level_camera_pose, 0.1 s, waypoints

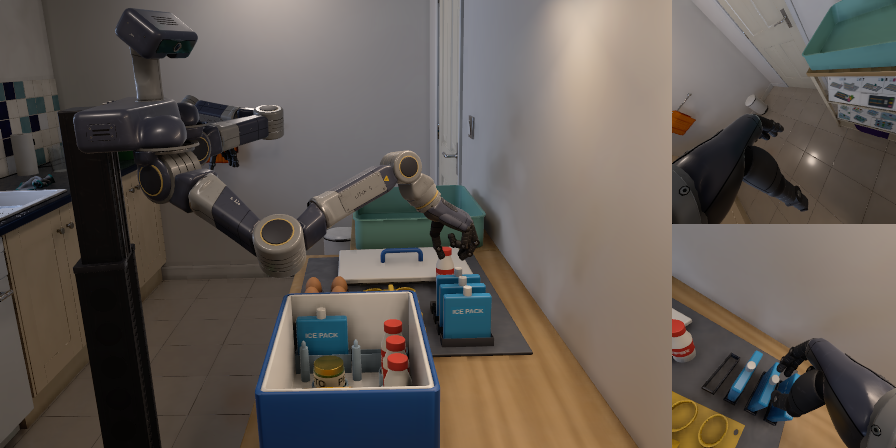R 235 417 1235, 0 99 16, 100 0 -1, 28, tips 15 25 124, 23 68 126, 7 69 125, -10 40 67, -21 39 60. L -404 340 2037, 0 100 0, -58 0 -81, 96, tips 15 12 123, 21 -106 124, 4 -106 125, -13 -107 122, -28 -104 102. Base. Camera 612, -1 27 96, 100 4 0
R559604559500599516600500499028t500500500i500500500m500500500r500500500l500500500 L399585759500600500442500419096t500500500i500500500m500500500r500500500l500500500 B500500500

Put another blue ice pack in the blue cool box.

R563607568503598520599500485028i500499500m500500501r500500499l500500499 L399585759500600500441500419096 B500499500
